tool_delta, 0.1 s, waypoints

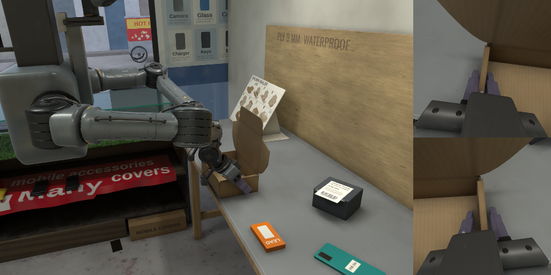R 120 612 1005, 60 79 9, 35 -17 -92, 32. L 54 601 1224, 57 77 28, 29 14 -95, 17. Base. Camera 637, -1 37 93, 100 3 0

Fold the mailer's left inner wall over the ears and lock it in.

R492499510499504500500 L493499506504500502483 B500500500
